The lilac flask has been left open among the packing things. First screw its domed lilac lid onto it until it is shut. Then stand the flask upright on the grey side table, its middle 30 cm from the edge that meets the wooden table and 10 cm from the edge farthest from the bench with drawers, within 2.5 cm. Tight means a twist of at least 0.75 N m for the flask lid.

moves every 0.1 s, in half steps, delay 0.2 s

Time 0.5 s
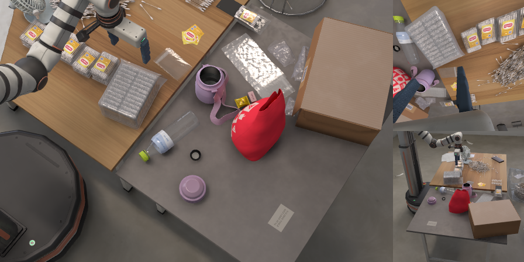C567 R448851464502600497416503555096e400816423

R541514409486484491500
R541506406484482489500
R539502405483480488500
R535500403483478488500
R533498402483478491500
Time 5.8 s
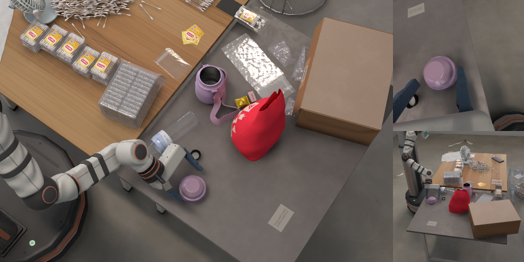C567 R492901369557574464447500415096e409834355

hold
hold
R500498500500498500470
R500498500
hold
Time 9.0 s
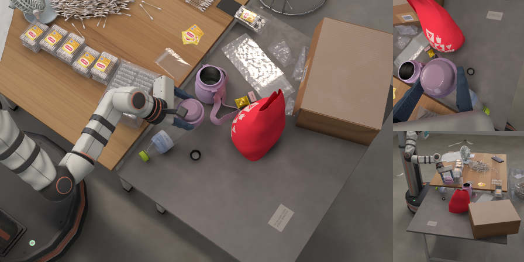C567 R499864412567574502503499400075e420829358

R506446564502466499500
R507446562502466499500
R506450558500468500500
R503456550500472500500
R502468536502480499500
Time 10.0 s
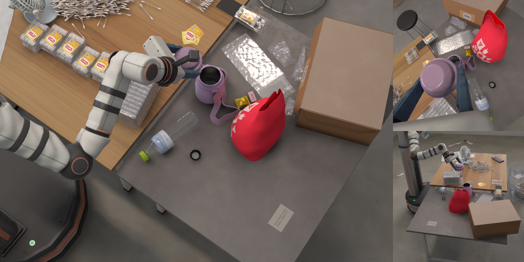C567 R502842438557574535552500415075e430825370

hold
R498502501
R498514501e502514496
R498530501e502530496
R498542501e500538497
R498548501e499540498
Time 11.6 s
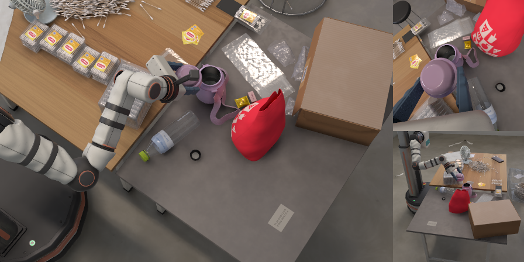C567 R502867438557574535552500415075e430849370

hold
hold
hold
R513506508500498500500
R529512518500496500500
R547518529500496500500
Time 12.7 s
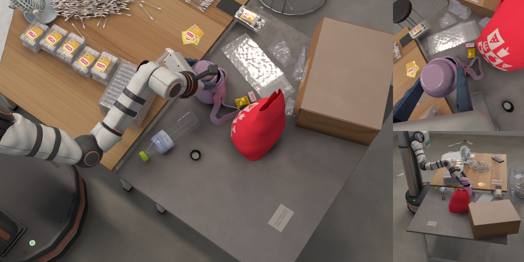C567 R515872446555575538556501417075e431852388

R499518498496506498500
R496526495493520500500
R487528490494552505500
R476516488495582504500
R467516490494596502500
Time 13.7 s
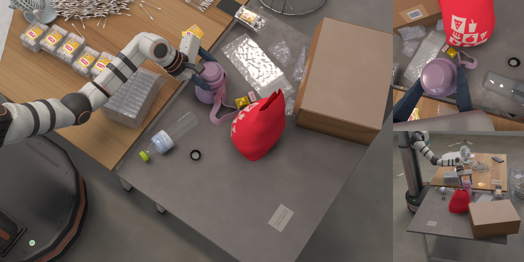C567 R510877446564574480470500405075e423848418

R493498500
hold
R497496500
R499498498500498500500
R510498493500474500500
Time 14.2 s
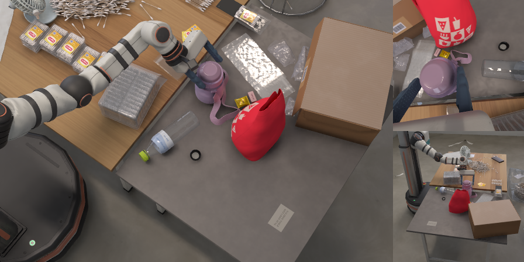C567 R508877446558574466450500414089e423842425

R521498484501442502500
R529498485500420500500
R534498495500408500500
R533498507500402500500
R531496514502402499500
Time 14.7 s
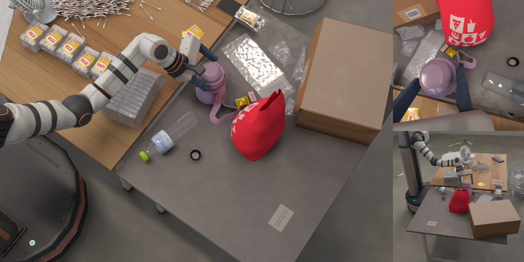C567 R512877444566575490485500401089e423852412

R521496514502424499500
R508496514502458499478
R500496510501482502500
hold
R498500501
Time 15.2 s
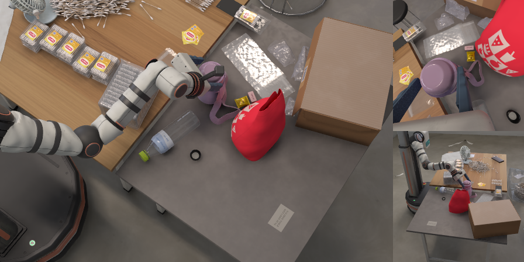C567 R519877447556574537556500417089e431851393

hold
R497504500499506498500
R497512500494512499500
R492516496493538498500
R483518488494574499500
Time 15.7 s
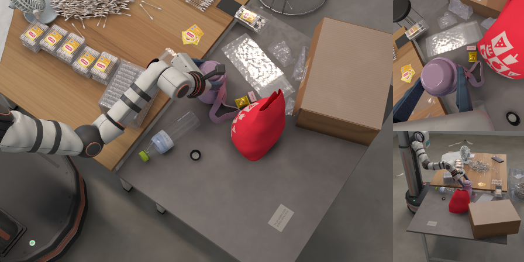C567 R518877448555574538556500417076e431851393

R475518487494594502500
R470518490494598502500
R468518494492594503500
R470518500494586505500
R474512502495562506500
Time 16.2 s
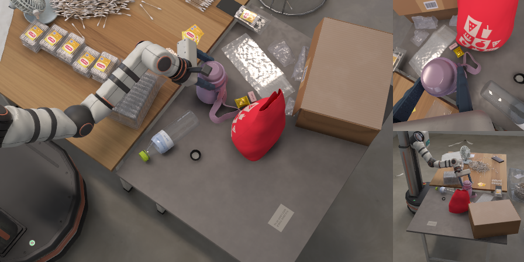C567 R513877446567574496493501400076e424852411

R483504501498528504500
R490500497500508503512
R493498498
hold
hold
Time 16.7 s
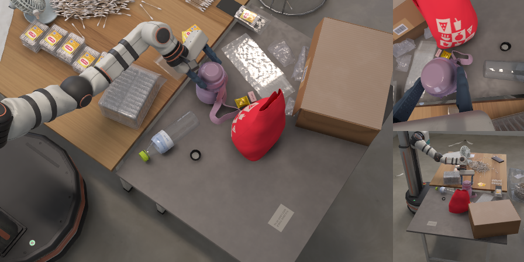C567 R509877446559574467449502414076e423842424

R504498495498482501500
R515500486498450501500
R523500485500426500500
R531498494500412500500
R534496505500404500500
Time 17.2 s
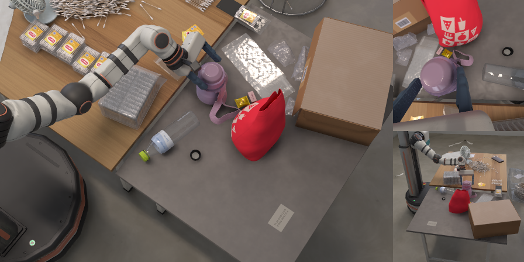C567 R510877445563575477465500406088e423848419

R532498513500400500500
R525496516502414499500
R511496514503448500500
R501498512502478499478
R498498507500492500500
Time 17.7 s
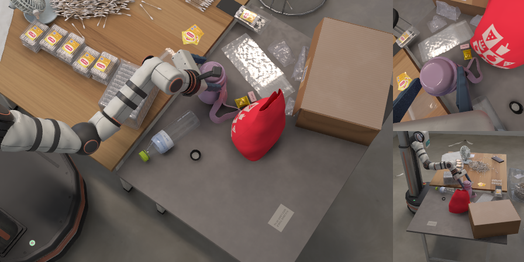C567 R518877446559574532549500413088e430852394

hold
hold
hold
R499498498
R499502498499504498500
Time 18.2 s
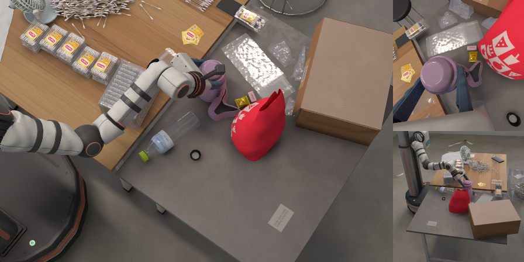C567 R518877448554574539558500418076e431851393

R499508498496510498500
R495514496493528498500
R486516488493562500500
R476516485493590500500
R470516487493600500500
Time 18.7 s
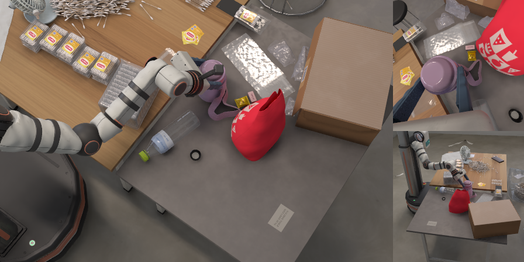C567 R518877448558574533549500413076e430852396

R467516493492596503500
R469516499494586505500
R470514500495572506500
R480506500498540504500
R486500498500512503512
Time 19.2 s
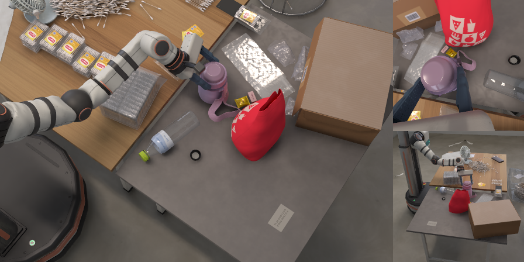C567 R511877446563574477465500406076e423847420

hold
hold
R496496501500500500500
hold
hold
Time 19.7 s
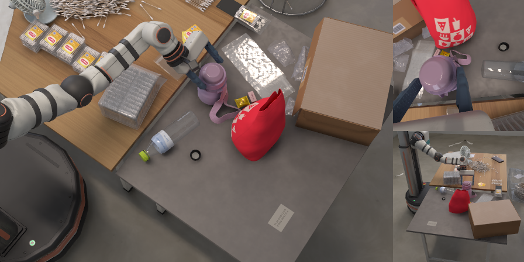C567 R508878446558574466449500414088e424842424

hold
hold
hold
hold
R498498497
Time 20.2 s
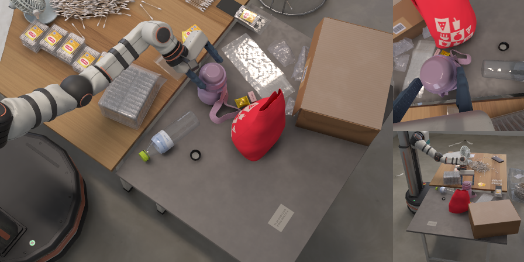C567 R508877446558574466449500414088e423842425

hold
hold
R502498499500494500500
R517500489500464500500
R533500480500430500500
R538498487500410500500
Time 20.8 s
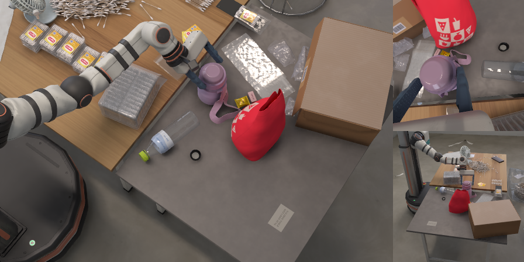C567 R508877446558574467451500413088e423843424

R537496499500404500500
R534498512500402500500
R528498517502406499500
R517496515503436500500
R504496512503470500478
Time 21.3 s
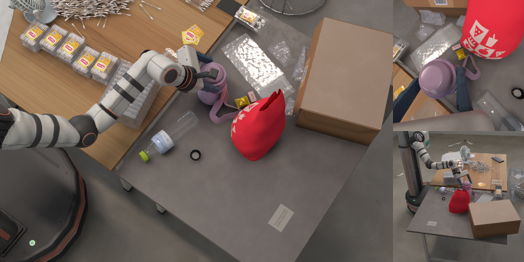C567 R518878444564575519529499404088e428853399

hold
R497498502500498500500
hold
hold
R499506498497508500500
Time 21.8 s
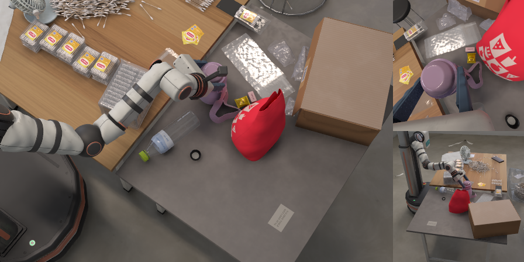C567 R520877447555574538557500418076e432850393

R498512497494520499500
R487514490493552500500
R476516485493584500500
R470516487494598502500
R468516491495598504500
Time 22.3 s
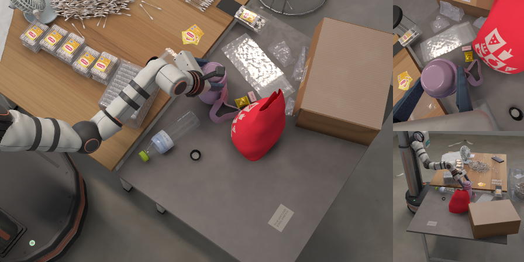C567 R519877446561574527540500408075e429852398

R470516497494588505500
R472516503495576506500
R478510504498550504500
R487502502500520503513
R491498502500504500500
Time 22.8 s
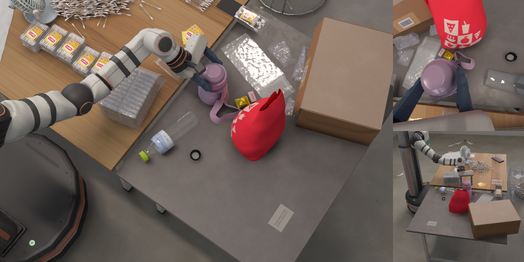C567 R512877445561574471457500410075e425843422

hold
hold
hold
R505500494501478502500
R515500486501446502500
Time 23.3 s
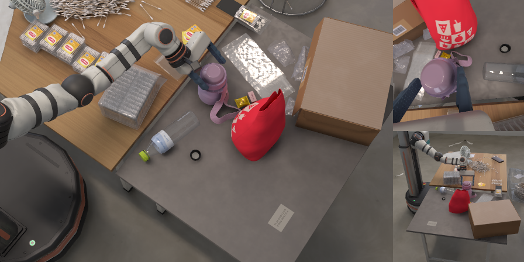C567 R510878445558574466449500414089e424841424

R523498487500424500500
R531496494500412500500
R534498505500404500500
R534498515500400500500
R525496516502418499500
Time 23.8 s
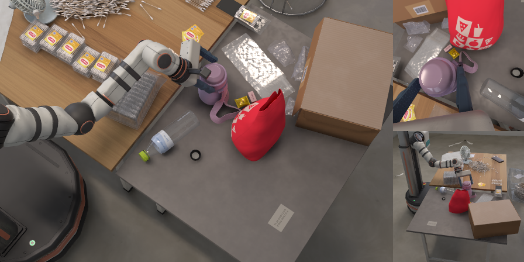C567 R515878443567575500499500400089e425853407

R510496513502452499500
R500498510500480500478
R499498506500494500500
hold
hold
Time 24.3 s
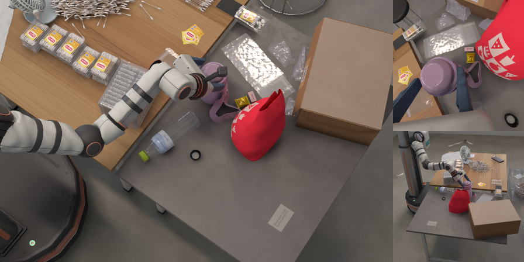C567 R520877447555574538557500418089e432850394

hold
hold
R499502498500504500500
R499510498496510498500
R494514495494532499500
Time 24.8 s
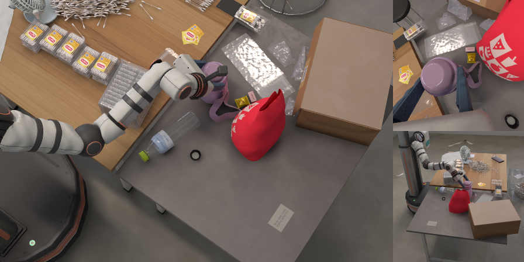C567 R520877447555574538557500418075e432850394

R483516488493566500500
R475516487494590502500
R469516489494598502500
R468516494495594504500
R469516499495584506500
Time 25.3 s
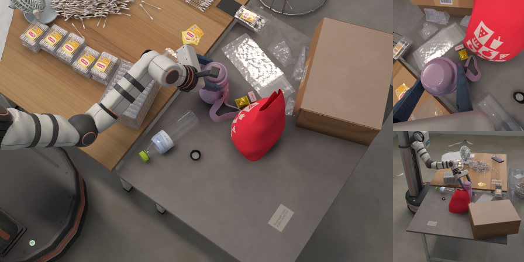C567 R517877445566574510516500401076e426853404

R471514502496568505500
R478506501500538503500
R486500501501512502512
hold
hold
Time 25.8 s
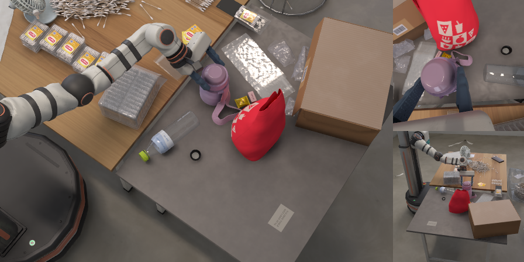C567 R511878445558574466450500414076e425840425

R496498501
hold
hold
R514500489500468500500
R528500481500434500500
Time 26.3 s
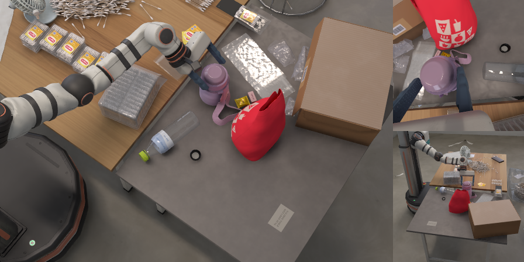C567 R510878445558574466449500414088e425840425

R535498486500414500500
R534496499500404500500
R533496510500402500500
R531498517502404499500
R519496515502430499500
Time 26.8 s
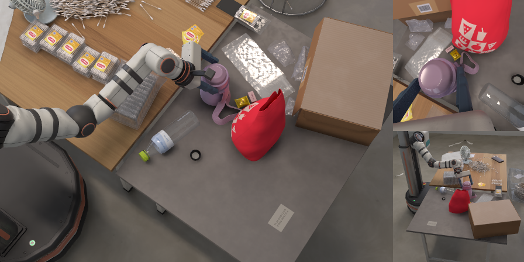C567 R517878443566575505507500400088e426853405

R506496511503464500478
R499496508503486500500
R498498504500496500500
R498498501
R497498500
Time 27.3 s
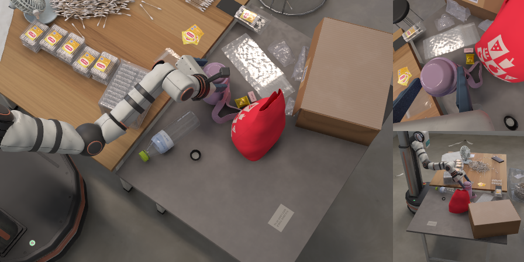C567 R522878447555574539557500418083e432850394

R486498508
R472498519
R464498525
R465498524
R472500519
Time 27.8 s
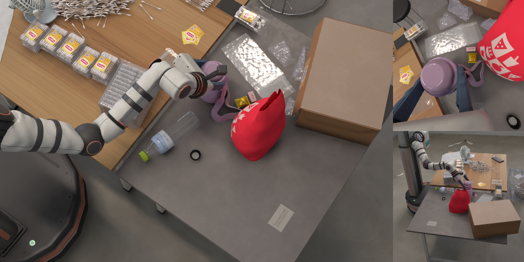C567 R519878449555574538557500418076e431851394

R477498515
R481498512
R489500508
R494508509498502501500
R497520515497504502500
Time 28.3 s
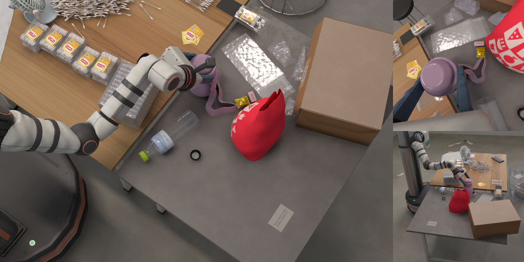C567 R512878454555574538557500418076e427854396

R490522510495524504500
R483522501494550505500
R477522500495562506500
R473522501495564506500
R474524502496558508500
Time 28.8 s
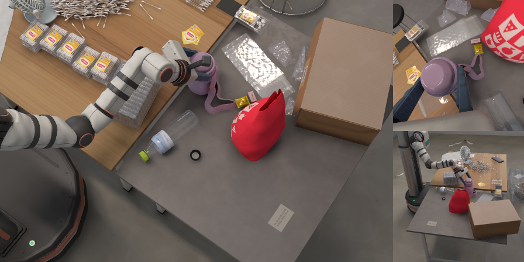C567 R510878454562574526539500408076e424855403

R475524504496552511500
R475522507496546511500
R476522508496540511500
R478520507497536512500
R479522509498532511500
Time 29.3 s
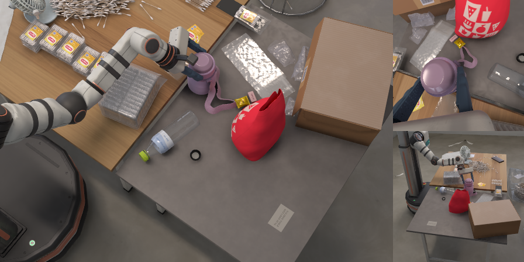C567 R505878453566574489484500401076e419851419

R480520510498528511500
R482520509498526511500
R488512501499520506500
R497502490500512497500
R505498484
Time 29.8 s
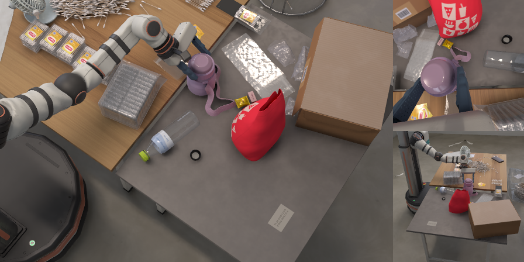C567 R502878454558575469454499411076e420842428

R512494483498502497500
R512494486
R504494492
hold
hold
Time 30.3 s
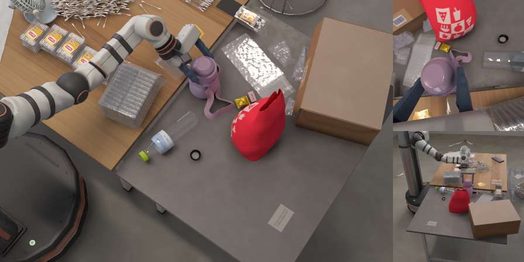C567 R503878451557575467450500414076e421842427

hold
R497496502500500497512
hold
hold
R497496500
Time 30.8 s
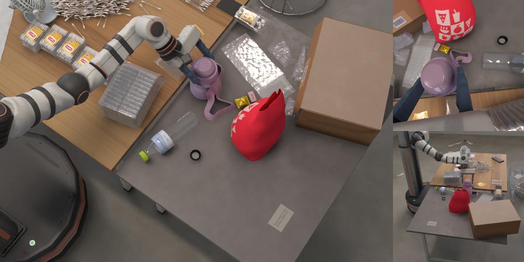C567 R503878451558574466450500414076e421842427

R499500498500496500500
R510502493501472502500
R521504484501442502500
R526502488500428500500
R525500496499430498500
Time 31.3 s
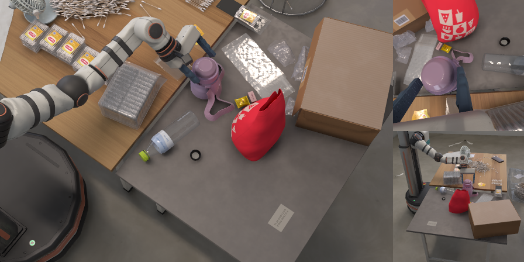C567 R504877450560575472457500409088e420846424

R515498503499450498500
R505498506500476500478
R501498504500492500500
hold
hold
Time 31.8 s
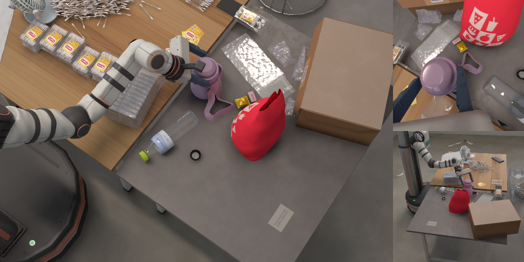C567 R510878449567574505507500400086e421856408

R498500501
R490500507
R481500515
R482508519498500504500
R491518517496500508500
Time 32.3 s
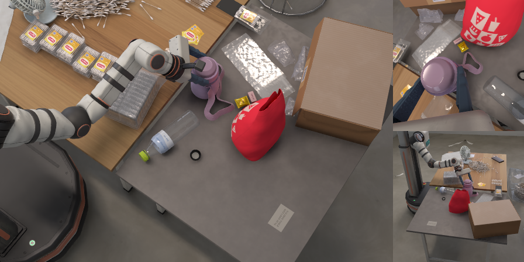C567 R509878450567574505508500400076e421856409

R491522512496510508500
R486522505496524508500
R485522507494532509500
R483522508494534509500
R483522508494530509500
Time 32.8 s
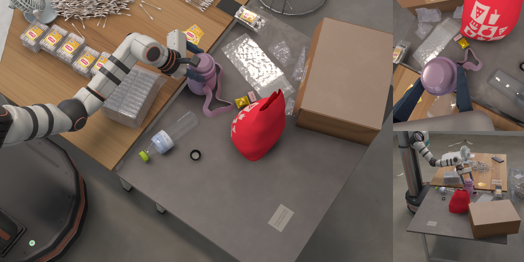C567 R506878453567575499498500400076e419854414

R483522508496528511500
R483522508496526511500
R483522508497522510500
R486522508498518511500
R487522510498516511500
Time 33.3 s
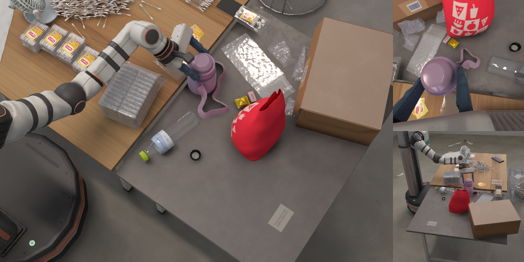C567 R503878454563575479469500405076e419848423

R487522510497514510500
R489522508497512510500
R492514499500510503500
R498504487500510497500
R507498482499506496500
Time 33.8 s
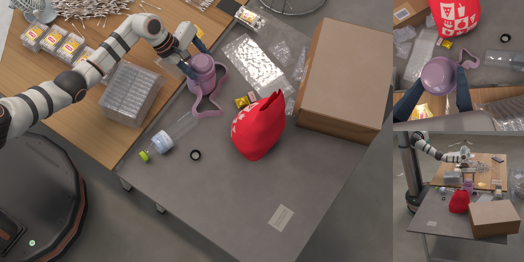C567 R502877454557576469454499411076e420841428

R514494482
R511494484
R504494492499500498500
hold
hold
